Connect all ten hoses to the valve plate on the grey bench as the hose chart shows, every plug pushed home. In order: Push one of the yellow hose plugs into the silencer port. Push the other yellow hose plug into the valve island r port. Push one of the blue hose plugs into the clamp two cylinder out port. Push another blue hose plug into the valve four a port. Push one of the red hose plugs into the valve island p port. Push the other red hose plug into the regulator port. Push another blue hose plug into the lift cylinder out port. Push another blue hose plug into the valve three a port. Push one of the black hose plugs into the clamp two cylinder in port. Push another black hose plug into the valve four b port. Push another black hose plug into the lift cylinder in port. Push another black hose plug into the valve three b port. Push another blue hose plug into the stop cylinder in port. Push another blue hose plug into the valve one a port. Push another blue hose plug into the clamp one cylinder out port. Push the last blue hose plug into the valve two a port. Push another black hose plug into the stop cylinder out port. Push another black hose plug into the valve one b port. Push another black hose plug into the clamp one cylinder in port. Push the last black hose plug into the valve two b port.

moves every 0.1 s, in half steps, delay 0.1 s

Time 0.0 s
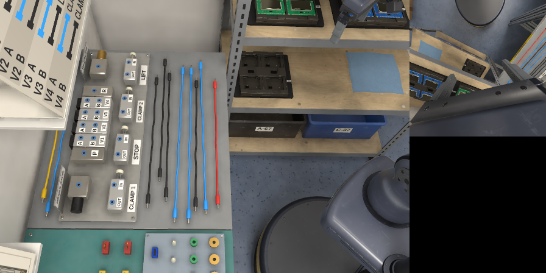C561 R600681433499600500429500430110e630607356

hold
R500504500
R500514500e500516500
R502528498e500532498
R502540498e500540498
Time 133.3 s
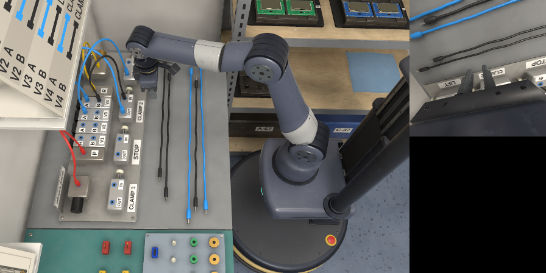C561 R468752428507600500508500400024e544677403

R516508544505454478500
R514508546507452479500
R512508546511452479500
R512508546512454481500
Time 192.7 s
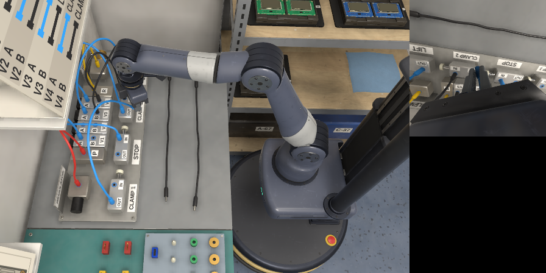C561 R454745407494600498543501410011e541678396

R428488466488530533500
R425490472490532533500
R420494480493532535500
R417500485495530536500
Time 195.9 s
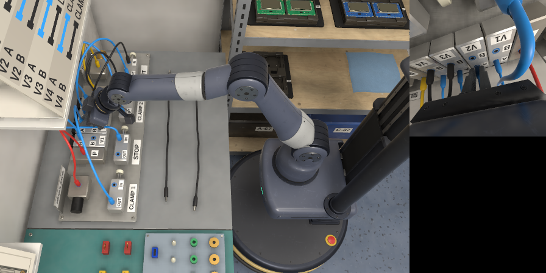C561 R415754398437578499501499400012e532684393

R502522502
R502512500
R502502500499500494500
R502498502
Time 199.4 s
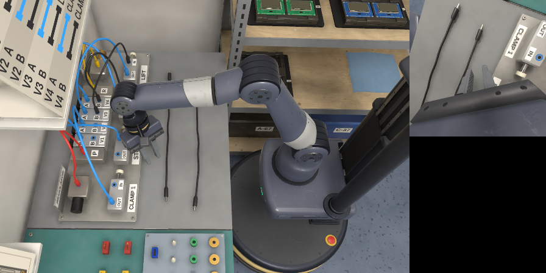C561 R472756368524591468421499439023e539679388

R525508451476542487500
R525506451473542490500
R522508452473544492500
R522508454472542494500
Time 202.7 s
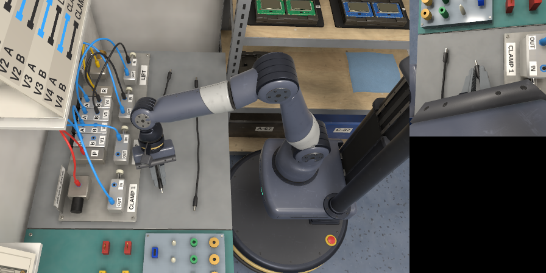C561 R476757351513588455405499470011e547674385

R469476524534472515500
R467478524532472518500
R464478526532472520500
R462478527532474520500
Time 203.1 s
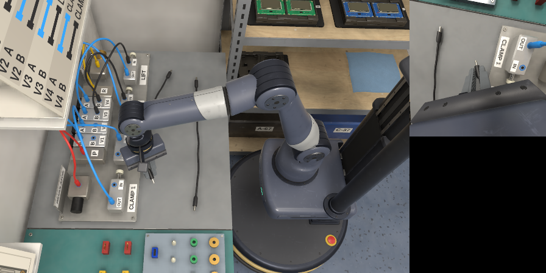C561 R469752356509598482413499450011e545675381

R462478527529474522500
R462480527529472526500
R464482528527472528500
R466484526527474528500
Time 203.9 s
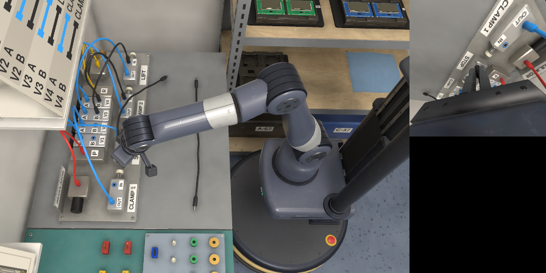C561 R453745368470593520441499419011e550673378

R473506521518472533500
R475512519516474532500
R480512516511478528500
R486510512508482519500
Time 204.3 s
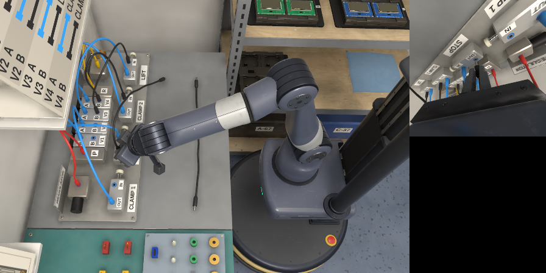C561 R447747372444579524460499409011e556670379

R493506507505490511500
hold
hold
hold
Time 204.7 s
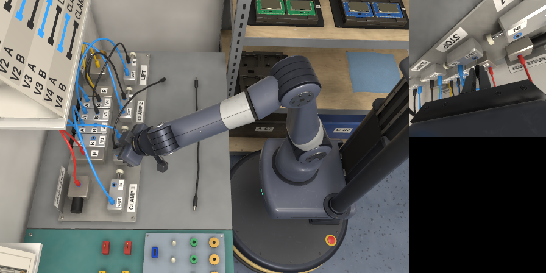C561 R445748373435573522467499405011e557670380

hold
hold
hold
R502502502
R502506502
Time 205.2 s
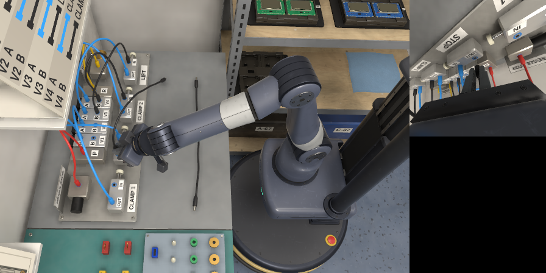C561 R445748373435573522467499406011e557670380

R502508502
R500510502
R500516502
R502518502
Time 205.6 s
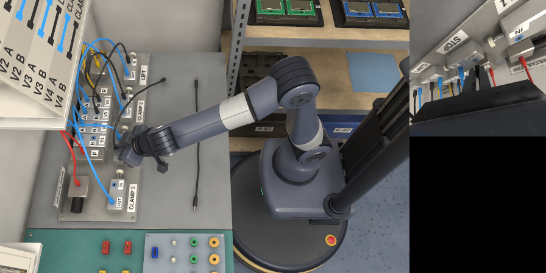C561 R445750373435573522467499406011e556670380

R502514500
hold
hold
hold
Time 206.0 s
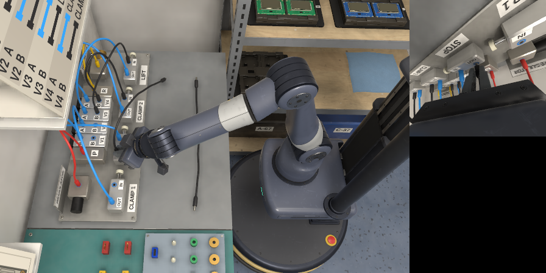C561 R445752373435572522467499406011e555670380

R502516502
R502526502
R502532502
R502536502
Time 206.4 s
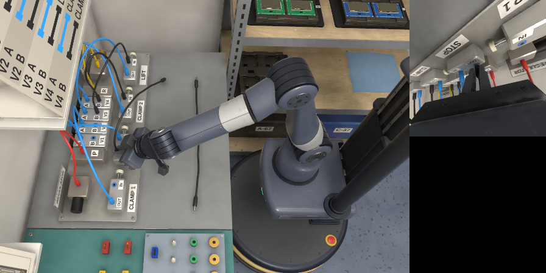C561 R445753373433571522467499406011e555670379

R502528502499500496500
hold
R502516502
R502506502
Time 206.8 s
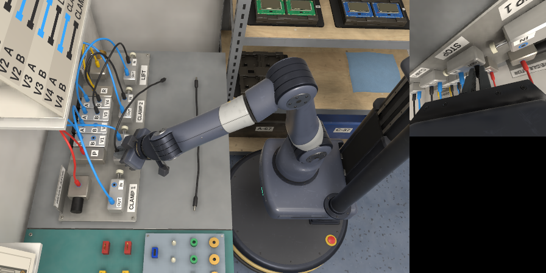C561 R445754373433571522467498405011e555670379

R502500502
R502494502
hold
hold
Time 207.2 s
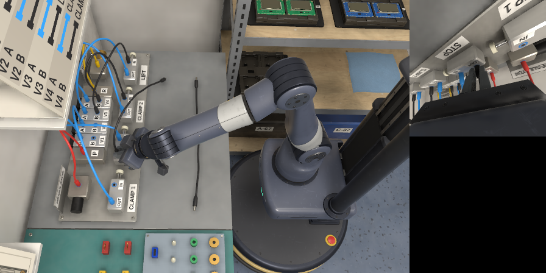C561 R444754373435573521467499405011e555671380

hold
hold
hold
R502496500500500500512
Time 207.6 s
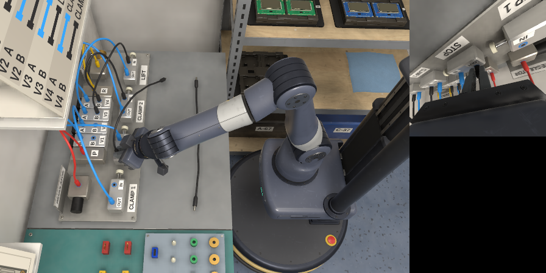C561 R444754373435573521467499405011e555670380

hold
hold
hold
R502502502
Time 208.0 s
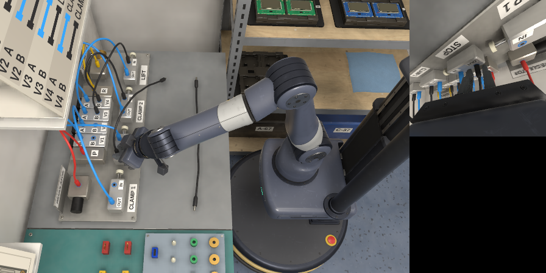C561 R444753373435573521467499405023e555670380

hold
hold
hold
R514490502499492494500
R529482506496482485500
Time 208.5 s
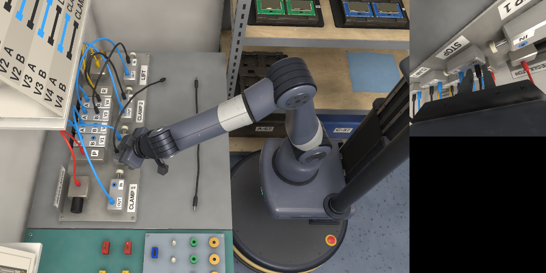C561 R444754373435573521467499405023e555670380

R541480527495474475500
R548482551494466469500
R549484571494462465500
R549490585498462466500
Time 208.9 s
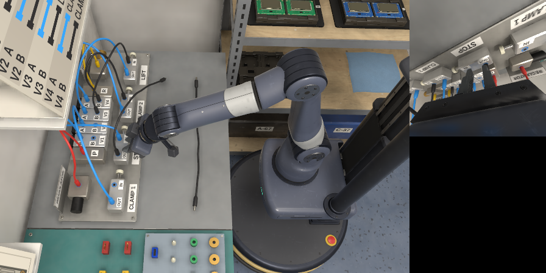C561 R453750379445583508485499401023e562667385

R550494595501460464500
R550496597504460466500
R548500599506458469500
R545502601508456467500
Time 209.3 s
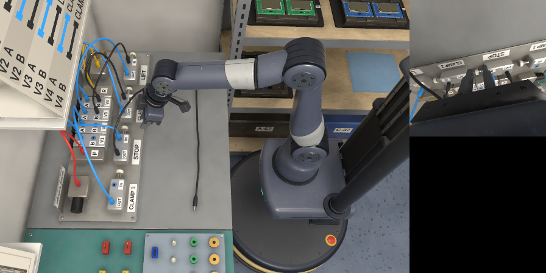C561 R463748399468595495515500401023e562667392

R541504600512456469500
R538506596516456472500
R532510595517456474500
R526514592517456476500
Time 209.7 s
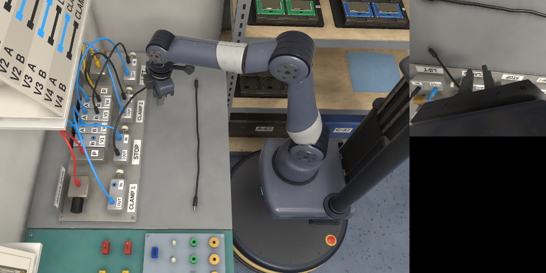C561 R472749420491600496547500412023e556670399

R518518591519454476500
R511520584521454479500
R504524579522454483500
R497528572522454487500
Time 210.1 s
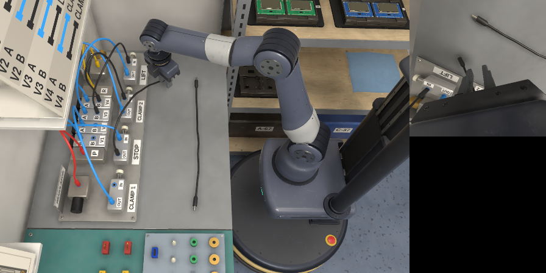C561 R476753439507599509574500433023e549674405

R491526557520460488500
R489520539515472492500
R493510519510484497500
R499502506
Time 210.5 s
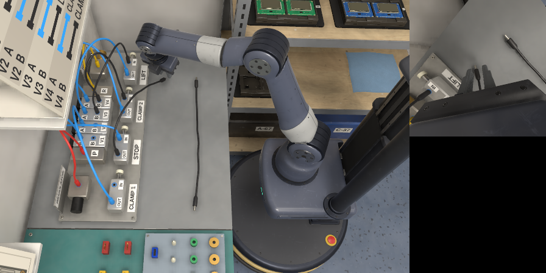C561 R475758452511596524591500458023e544678407

hold
hold
hold
R497506496500498500500
R491514491500496500500
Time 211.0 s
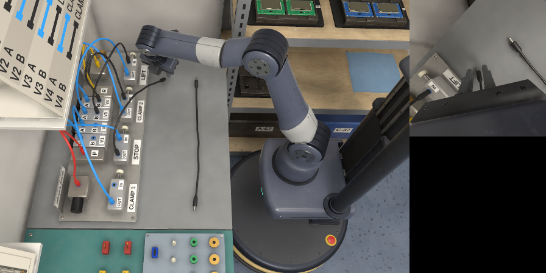C561 R474759453511596527592501460023e544678407

R489520489500496500500
R494520487
R497514490
R499506494
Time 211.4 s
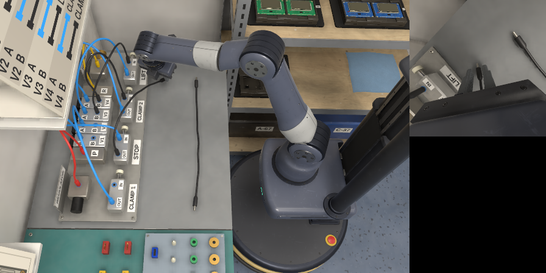C561 R472763450510596527592501462023e542679407

hold
hold
R502500500500500500477
hold
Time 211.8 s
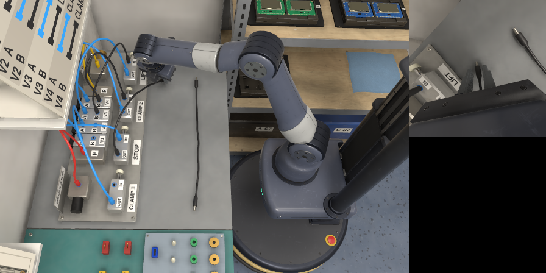C561 R472764450510596527592501462023e541679407

hold
hold
hold
hold
R499482494496506501500
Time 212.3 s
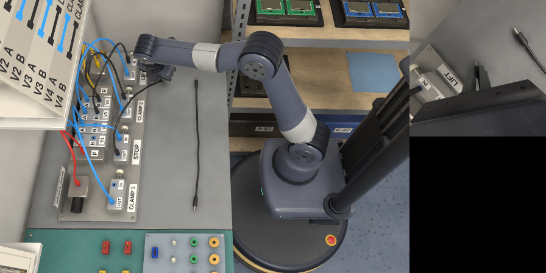C561 R472764450510596527592501462011e541679407

R494462483491512505500
R484442468487520508500
R476432452483524510500
R470430440481528510500
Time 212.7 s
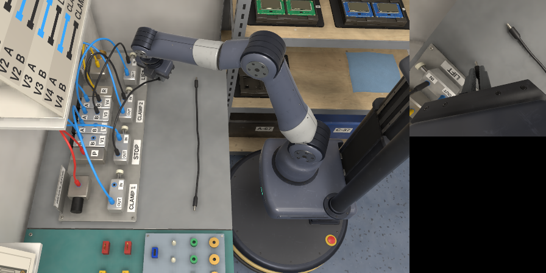C561 R470756446509598520589502454011e542678406

R465434431480528512500
R461442424480528514500
R460448420480528518500
R455454415479526519500
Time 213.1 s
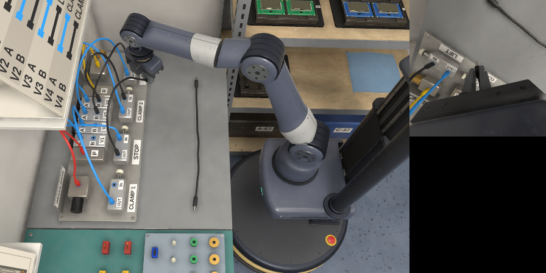C561 R462742431503600505577501436011e542678404

R450460417479528519500
R442468418479530523500
R433480425481530526500
R422496435480528528500
